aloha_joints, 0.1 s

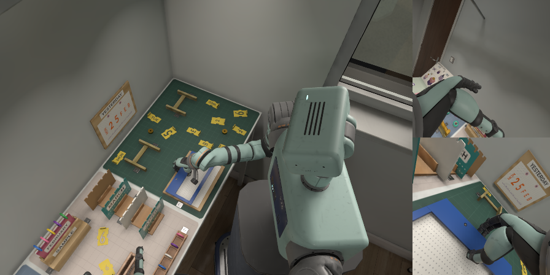R joints -5 17 -13 120 17 -99 77, 367 -277 29, 0 -1 -100, 86 -51 0, 36, tips 13 14 105, 20 63 105, 6 63 105. L joints 61 97 -21 128 -120 51 -67, 452 203 587, 44 -85 -28, -89 -45 -1, 81, tips 13 10 103, 18 -89 104, 3 -89 105. Torso joints 320. Base. Camera 286 329 1196, -1 -55 -83, -100 2 0
[1.057, 1.688, -0.372, 2.238, -2.101, 0.889, -1.175, 1.00, 0.013, 0.010, 0.103, 0.018, -0.089, 0.104, 0.003, -0.089, 0.105, -0.095, 0.294, -0.231, 2.095, 0.302, -1.725, 1.344, 0.45, 0.013, 0.014, 0.105, 0.020, 0.063, 0.105, 0.006, 0.063, 0.105, 0.320, 0.000, 0.000, 0.000]

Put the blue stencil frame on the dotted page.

[1.057, 1.688, -0.372, 2.238, -2.101, 0.889, -1.176, 1.00, 0.013, 0.010, 0.103, 0.018, -0.089, 0.104, 0.003, -0.089, 0.105, -0.096, 0.295, -0.233, 2.087, 0.297, -1.717, 1.345, 0.27, 0.015, 0.035, 0.100, 0.019, 0.053, 0.103, 0.005, 0.053, 0.102, 0.320, 0.000, 0.000, 0.000]
